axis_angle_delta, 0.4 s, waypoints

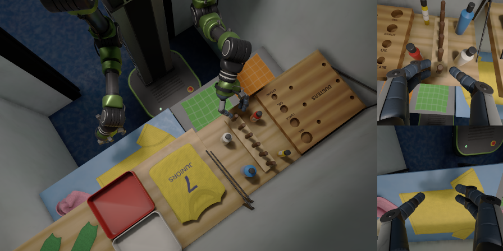R 320 -420 202, 0 0 -100, 0 100 0, 60, tips 0 -39 145, 12 38 146, -12 38 146. L 571 46 446, 64 0 -77, 0 -100 0, 35, tips 0 27 145, 12 -25 146, -12 -26 146. Base. Camera 664 -231 1376, -16 10 -98, 57 82 0

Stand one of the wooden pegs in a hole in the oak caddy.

right position: 0.0 0.0 0.0; gripper: 6.0; thumb: 0.0 0.0 0.0; index: 0.0 0.0 0.0; middle: 0.0 0.0 0.0
left position: 1.0 -0.1 -4.3; rotation: -0.54 -0.84 -0.08 0.4; gripper: 3.6; thumb: 0.0 0.0 0.0; index: 0.0 0.0 0.0; middle: 0.0 0.0 0.0
